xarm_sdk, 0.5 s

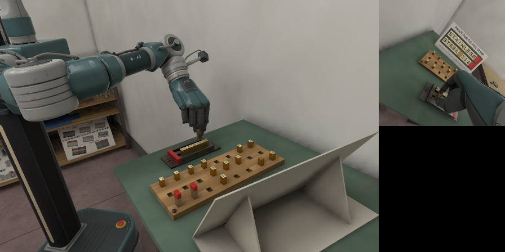R 601 -88 57, 0 -1 -100, 70 -71 1, 1, tips 15 35 125, 16 57 126, 7 45 67, -10 41 59, -22 40 54. Camera 738 -672 353, -24 87 -43, 97 23 -9
arm.set_servo_cartesian([600.7, -88.1, 57.0, 179.7, 0.4, 44.5])
arm.set_gripper_position(6)
arm.move_thumb(15.0, 34.9, 124.6)
arm.move_index(15.9, 56.6, 125.9)
arm.move_middle(6.6, 44.6, 67.0)
arm.move_ring(-10.3, 41.5, 59.2)
arm.move_little(-21.6, 40.5, 54.0)

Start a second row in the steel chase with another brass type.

arm.set_servo_cartesian([601.1, -88.2, 50.6, 179.4, 0.2, 43.9])
arm.set_gripper_position(0)
arm.move_thumb(15.8, 42.3, 122.7)
arm.move_index(16.8, 49.2, 124.1)
arm.move_middle(6.6, 44.5, 66.7)
arm.move_ring(-10.5, 41.7, 58.8)
arm.move_little(-21.2, 40.4, 54.1)
